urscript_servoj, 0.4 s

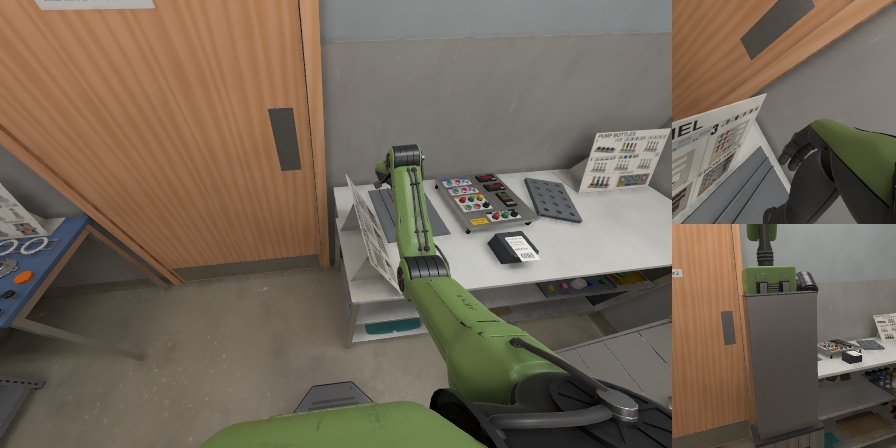R joints 44 7 75 -77 -27, 706 -252 318, 12 -36 -92, 96 28 1, 55, tips 15 12 124, 23 82 125, 6 82 125, -10 40 66. Torso joints 929. Base. Camera 127 -8 821, 64 -7 -76, -10 -99 0
servoj([0.7643, 0.1237, 1.3176, -1.3365, -0.4625])
rq_move(110)
set_thumb([0.015, 0.012, 0.124])
set_index([0.023, 0.082, 0.125])
set_middle([0.006, 0.082, 0.125])
set_ring([-0.010, 0.040, 0.066])
set_torso([0.929])
set_base([0.000, 0.000, 0.0000])

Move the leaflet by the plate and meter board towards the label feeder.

servoj([0.7842, 0.0255, 1.3571, -1.4844, -0.7398])
rq_move(107)
set_thumb([0.015, 0.011, 0.124])
set_base([0.000, 0.000, 0.0003])
